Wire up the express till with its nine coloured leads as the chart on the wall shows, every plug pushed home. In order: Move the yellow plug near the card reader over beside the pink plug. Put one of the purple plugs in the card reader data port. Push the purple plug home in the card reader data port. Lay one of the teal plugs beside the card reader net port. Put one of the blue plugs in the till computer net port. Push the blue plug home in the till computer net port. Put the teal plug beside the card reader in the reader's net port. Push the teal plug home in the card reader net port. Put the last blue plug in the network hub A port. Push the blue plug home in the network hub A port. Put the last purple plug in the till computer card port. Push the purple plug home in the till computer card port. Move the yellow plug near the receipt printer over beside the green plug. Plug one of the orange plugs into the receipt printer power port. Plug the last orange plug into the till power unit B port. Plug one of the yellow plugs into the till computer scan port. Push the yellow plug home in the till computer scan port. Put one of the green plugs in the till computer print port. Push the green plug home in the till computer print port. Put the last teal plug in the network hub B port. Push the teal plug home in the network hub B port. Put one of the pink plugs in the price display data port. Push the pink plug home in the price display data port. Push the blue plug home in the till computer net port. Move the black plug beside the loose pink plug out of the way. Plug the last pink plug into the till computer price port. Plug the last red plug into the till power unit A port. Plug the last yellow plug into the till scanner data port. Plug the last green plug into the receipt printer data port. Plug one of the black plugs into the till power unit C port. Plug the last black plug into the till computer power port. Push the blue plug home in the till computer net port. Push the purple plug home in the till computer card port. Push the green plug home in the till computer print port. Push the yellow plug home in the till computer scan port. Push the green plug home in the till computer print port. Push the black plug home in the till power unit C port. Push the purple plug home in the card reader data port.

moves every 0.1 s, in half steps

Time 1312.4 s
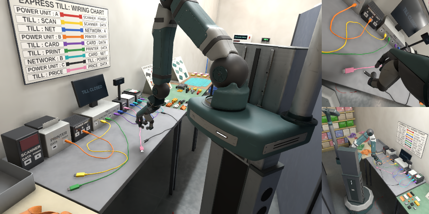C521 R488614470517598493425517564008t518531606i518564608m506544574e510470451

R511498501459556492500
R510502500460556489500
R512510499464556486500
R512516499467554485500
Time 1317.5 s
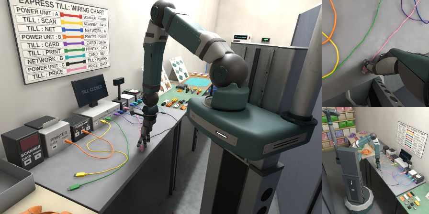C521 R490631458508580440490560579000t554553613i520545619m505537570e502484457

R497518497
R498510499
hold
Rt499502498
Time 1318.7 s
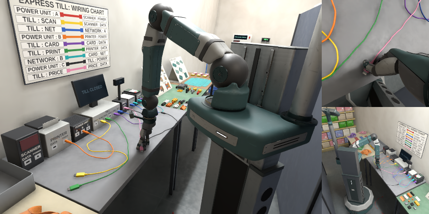C521 R489634458507580441490560579000t554551612i520544619m505537570e501487458

Rt498510496
Rt498510496i501502500
Rt491509499i500503501
Rt492507500
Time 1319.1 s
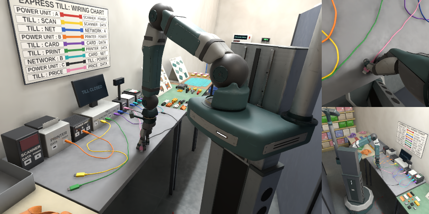C521 R489633458507580441489560580000t554554611i521545619m505537570e501487458

R500504502t492505501
Rt495501501
Rt496497503
Rt497495503i500499500
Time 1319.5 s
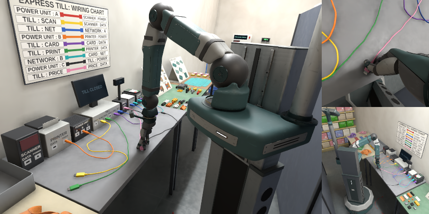C521 R489633458507581441489559580000t552553612i520546620m505537570e501486458

Ri500499499
Rt497495503i500498499
Rt496495503
hold
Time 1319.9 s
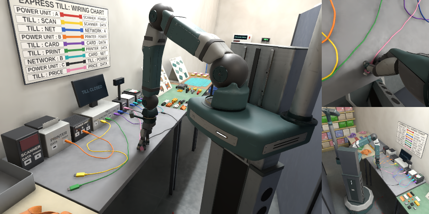C521 R489633458507580441490560580000t551549614i520544619m505537570e501487458

Rt495498502i500501501
Rt495501501i500503502
Rt495505500i500504502
R501498498t495507499i500505502
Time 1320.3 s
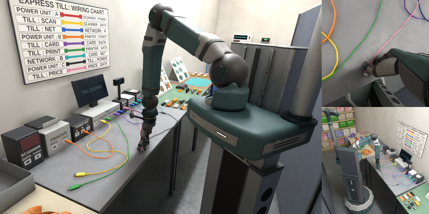C521 R489633458507580441490560579000t550547615i520544619m505537570e501487458

R501492498i501506502
R500486500
R501484504500504500500t495503500i501502501
R504486507500512500500
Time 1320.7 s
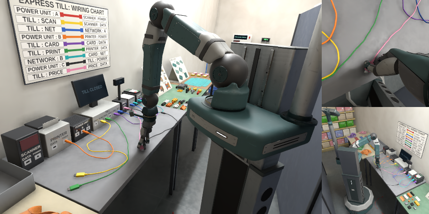C521 R489631458507580440491560580000t550552614i521550622m505537570e502484457

R505490511500518500500
R504492516500524500500
R504494516500526500500
R506496515500526500500
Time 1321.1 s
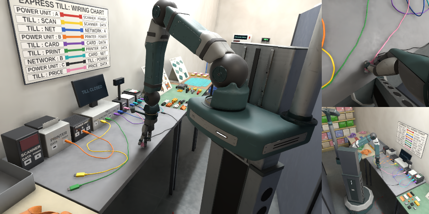C521 R490629461497580440504560580000t550552614i521551622m505537570e504483458

R506496515500524500500
R506496515500524500500
R506498517500524498500
R504498517500524498500
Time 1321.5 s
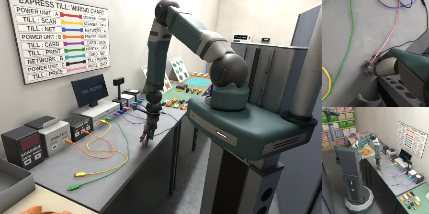C521 R491628464486580441519560578000t550552614i521551622m505537570e506482460

R504498517500524498500
R504498517500522498500
R504498517500522498500
R504498517500522498500
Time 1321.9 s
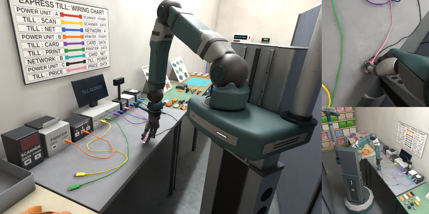C521 R491628468477579444532561573000t550552614i521551622m505537570e508482462

R504498517500524498500
R504500517500522498500
R502500518500522498500
R501498514500518498500
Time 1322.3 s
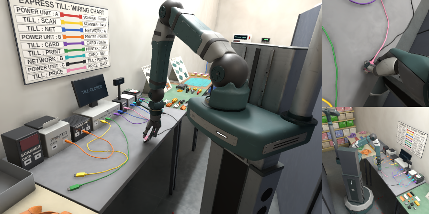C521 R492628472468579448545561566000t550552614i521551622m505537570e510482463

R501498506500510500500
hold
hold
R497502497500506500500
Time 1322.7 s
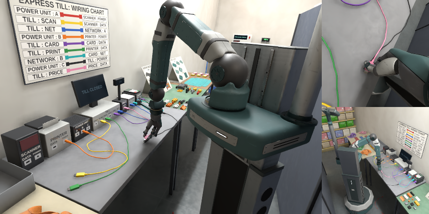C521 R492628473466579449548561564000t550552614i521551622m505537570e511482464

R492504494502510501500
R492506492502510501500
R494508491502508501500
R497506497502506501500
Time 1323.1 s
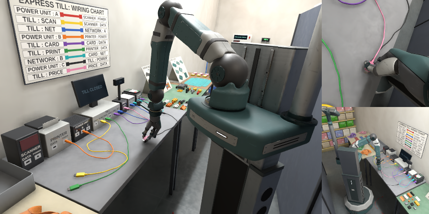C521 R490629472462580453551560561000t550552614i521551622m505537570e509483463

hold
hold
hold
R500502500t497501500i500498499
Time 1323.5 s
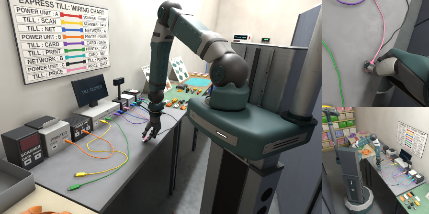C521 R490629472461580454552560561000t550552614i521551622m505537570e509483463

R500506500
R500506500
R500506500
Ri500502501
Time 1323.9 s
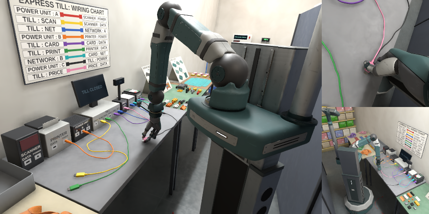C521 R490630472461580454552560561000t550551613i521548621m505537570e509484463

Rt497502500
hold
hold
R500504498
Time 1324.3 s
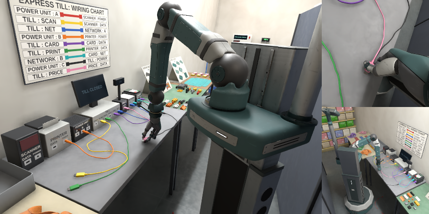C521 R490630472461580454552560561000t550551613i521548621m505537570e509484463

R500506498
R500508498
R500508498
hold
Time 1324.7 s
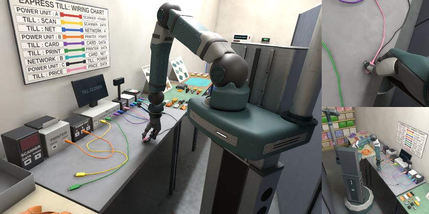C521 R490631472461580454552560561000t551551613i521548621m505537570e508485464

hold
hold
R500504498
R500500498
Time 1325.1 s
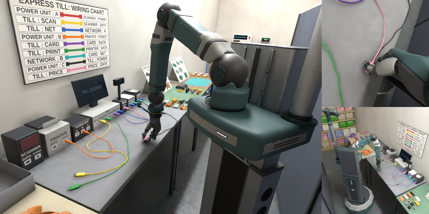C521 R490631472461580454552560561000t551551613i521548621m505537570e508485464

R500496498
R500494498
R500492500
hold
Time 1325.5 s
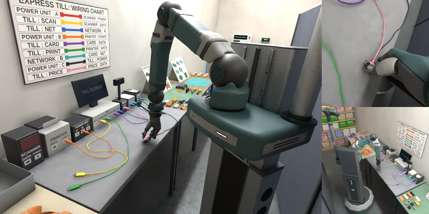C521 R490629472461580454552560561000t550552613i521551622m505537570e509484463

hold
hold
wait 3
Rt494501501
hold
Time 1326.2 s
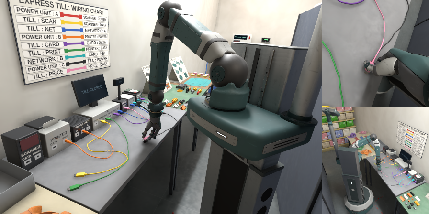C521 R490629472461580454552560561000t550552613i521551622m505537570e509483463

hold
hold
Rt495502501i500498499
hold
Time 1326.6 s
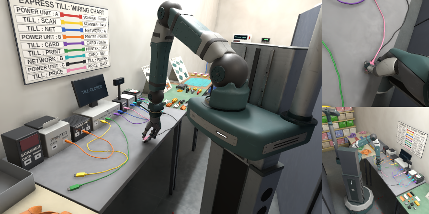C521 R490629472461580454552560561000t549552613i521552622m505537570e509483463

hold
hold
hold
R494482510500502500500
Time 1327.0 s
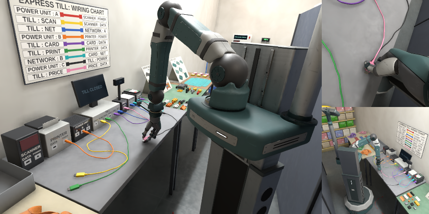C521 R490629472461580454552560561000t549552614i521552622m505537570e509483463

R488466519500506500500
R480462528500510500500
R471466534500514500500
R464474538500516500500
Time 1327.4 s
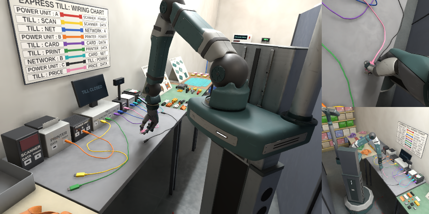C521 R485621479457580458557560556000t549552614i521552622m505537570e511479461

R461480541500520500500
R459484541500524500500
R459488541500528500500
R458490539500532500500
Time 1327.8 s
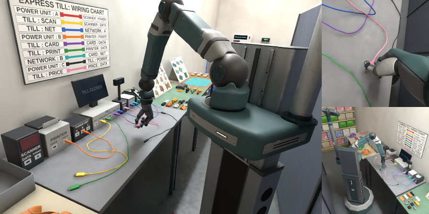C521 R477619487451580465565560546000t549552614i521552622m505537570e510479460

R456492540500534500500
R456494540500534500500
R458494539500534500500
R456494540500536502500
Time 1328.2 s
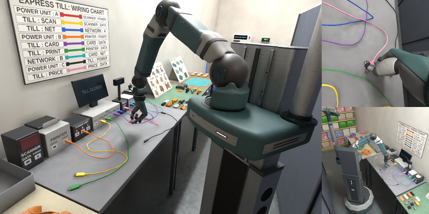C521 R466617497443580480576560525000t549552614i521552622m505537570e507483461

R456496540502538501500
R457498535500540500500
R457498535500540500500
R457500535500540500500
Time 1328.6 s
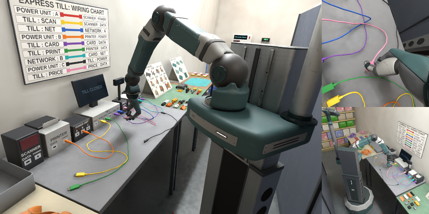C521 R457616506440580498580560502000t549552614i521552622m505537570e504488461

R457500533500540500500
R455500534500538502500
R453500534500538502500
R453502534500538500500
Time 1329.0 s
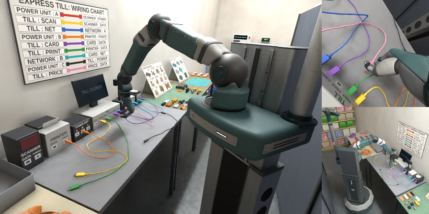C521 R447616514442580515577560479000t549552614i521552622m505537570e500495462

R451504535500536500500
R450506531500534502500
R451510529500530502500
R458518523500522500500
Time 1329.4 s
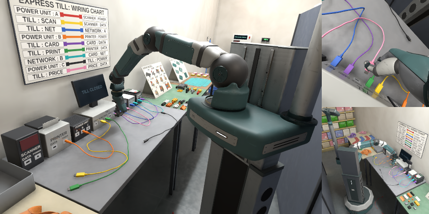C521 R438618521447580528571560463000t549552614i521552622m505537570e495507463

R466526519500514500500
R474530513
R484528508
R491518504
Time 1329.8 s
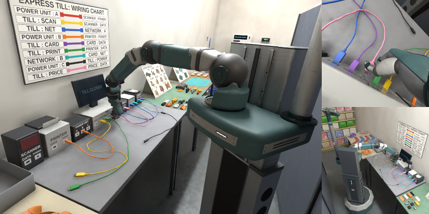C521 R432624524449580531569560458000t549552614i521552622m505537570e493520464

hold
hold
hold
R500498500500502502500
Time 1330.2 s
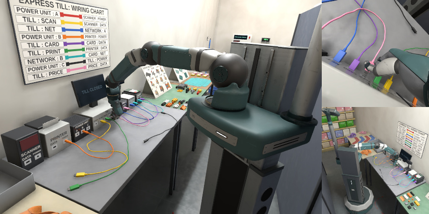C521 R432625524449580531569560459000t549552614i521552622m505537570e493521464

hold
hold
R500500500500500500500
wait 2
Rt491502502
hold
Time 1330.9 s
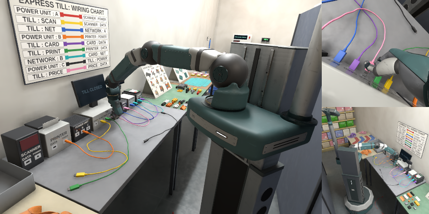C521 R432624524449580532568560458000t549552614i521552622m505537570e493521464

hold
Rt492502501
hold
Ri500497499
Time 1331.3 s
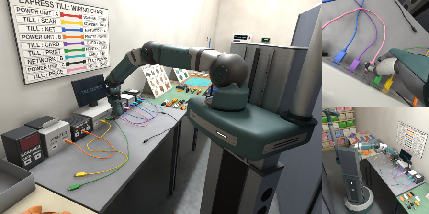C521 R432624524449580532568560458000t548552614i520552622m505537570e493521464

hold
hold
hold
R496496501502504501500
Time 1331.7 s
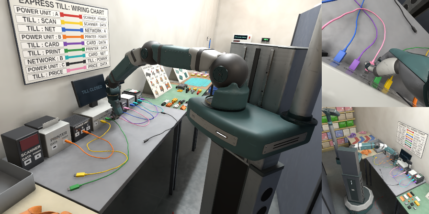C521 R432624524449580532568560458000t547552614i520553623m505537570e493521464

R493492504503508503500
R491492504503506503500
R491496504
hold
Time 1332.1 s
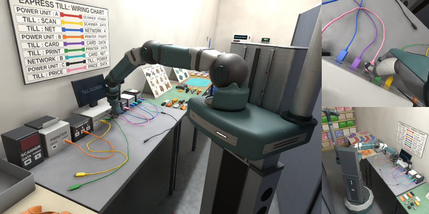C521 R430623525448578535565562457000t548552614i520553623m505537570e493521464

R498500500
R498498500
hold
R498500500
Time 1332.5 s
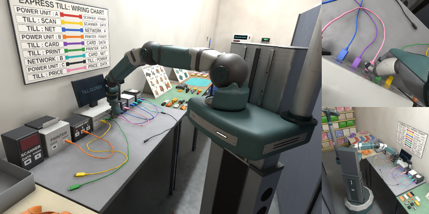C521 R430623525448578535565562457000t547552614i520553623m505537570e493521463

hold
R498500500
R499500502
R499500502
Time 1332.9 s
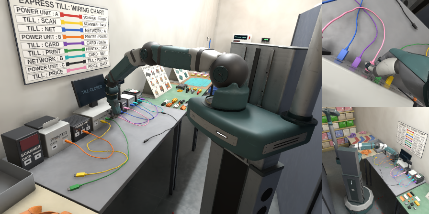C521 R430623526448578535565562457000t547552614i520554623m505537570e493522464

R496498501
hold
R496500501
hold
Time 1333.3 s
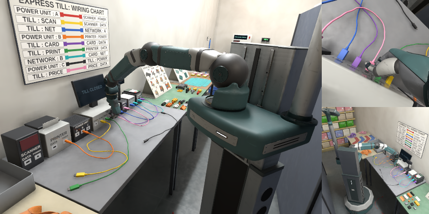C521 R430623526448578535565562457000t547552614i520554623m505537570e492522463

hold
hold
R498500500
R498502500
hold
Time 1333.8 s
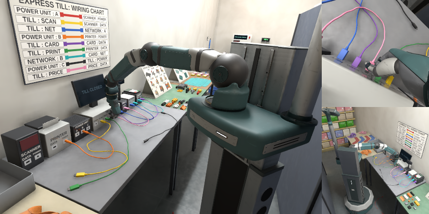C521 R430623526448578535565562457000t547553614i520554623m505537570e492522463

hold
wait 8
Ri501494500
Ri501488498
hold
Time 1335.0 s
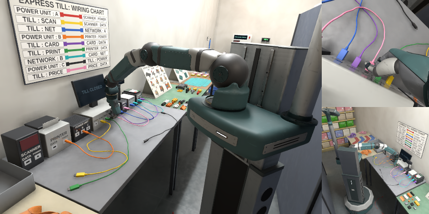C521 R430624525448578535565562457000t548552614i521554624m505537570e492522463

Ri499488497
Ri498489496
Ri498491496
hold
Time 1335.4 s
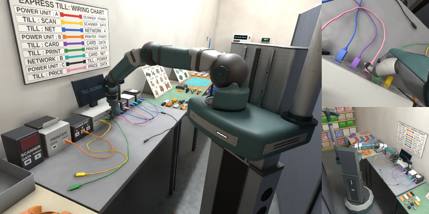C521 R430623525449578535565562457000t549550615i521549624m505537570e492522463

R496500507
hold
hold
R495500505
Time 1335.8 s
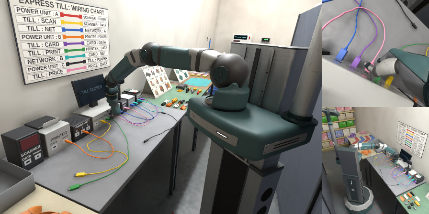C521 R430624525449578535565562457000t549550615i521549624m505537570e492522463

hold
R493502506
hold
hold
